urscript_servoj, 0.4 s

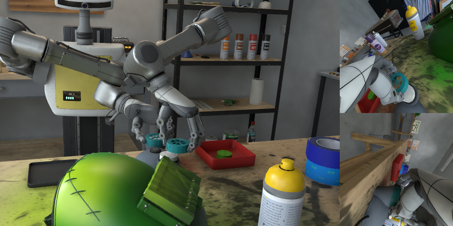R joints 109 20 -89 108 -157 51 -154, 553 245 64, 89 18 -42, -19 98 0, 53, tips 13 16 134, 25 85 135, 7 85 135, -11 79 131. L joints 112 61 -108 108 81 -89 127, 685 290 103, 1 0 -100, -48 -88 -1, 52, tips 13 -18 134, 25 -86 135, 6 -85 135, -11 -79 131. Torso joints 603. Camera 1531 143 433, -95 14 -28, 13 99 5
servoj([1.8959, 0.3522, -1.5448, 1.8850, -2.7373, 0.8936, -2.6829]) # right
rq_move(123) # right
set_thumb([0.013, 0.016, 0.134]) # right
set_index([0.025, 0.085, 0.135]) # right
set_middle([0.007, 0.085, 0.135]) # right
set_ring([-0.011, 0.079, 0.131]) # right
servoj([1.9506, 1.0618, -1.8820, 1.8787, 1.4131, -1.5546, 2.2119]) # left
rq_move(128) # left
set_thumb([0.013, -0.018, 0.134]) # left
set_index([0.025, -0.086, 0.135]) # left
set_middle([0.006, -0.085, 0.135]) # left
set_ring([-0.011, -0.079, 0.131]) # left
set_torso([0.603])

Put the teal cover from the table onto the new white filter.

servoj([1.8981, 0.3508, -1.5458, 1.8834, -2.7344, 0.8933, -2.6849]) # right
rq_move(160) # right
set_thumb([0.013, 0.038, 0.130]) # right
set_index([0.024, 0.071, 0.133]) # right
set_middle([0.007, 0.076, 0.133]) # right
servoj([1.9679, 1.0298, -1.8871, 1.9001, 1.4415, -1.5606, 2.2567]) # left
rq_move(165) # left
set_thumb([0.014, -0.047, 0.127]) # left
set_index([0.023, -0.069, 0.133]) # left
set_middle([0.006, -0.075, 0.133]) # left
